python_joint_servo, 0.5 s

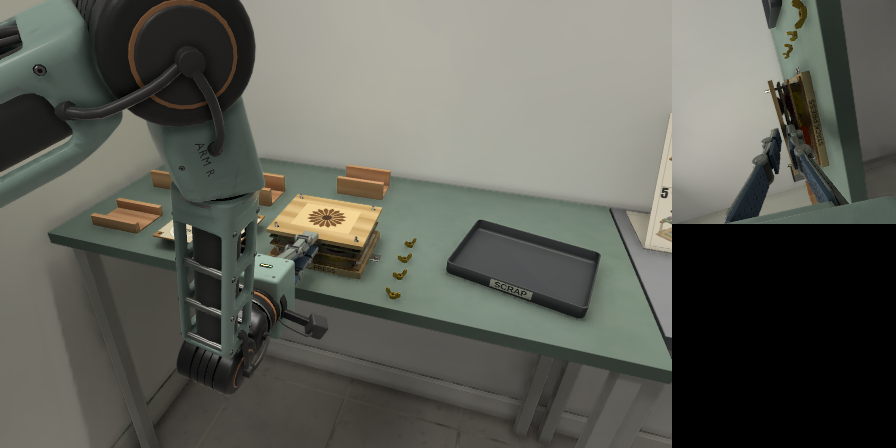R joints 38 61 11 123 -37 -82 -100, 615 -123 68, 99 11 -8, -8 -1 -100, 13. Torso joints 302. Base. Camera 66 -422 478, 79 35 -51, 42 -91 1
arm.servo_j([0.661, 1.067, 0.196, 2.146, -0.652, -1.431, -1.747])
arm.gripper.move(0.013)
torso.move(0.302)
base.move(0.000, 0.000, 0.000)

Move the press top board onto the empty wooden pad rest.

arm.servo_j([0.639, 0.995, 0.204, 2.151, -0.613, -1.310, -1.705])
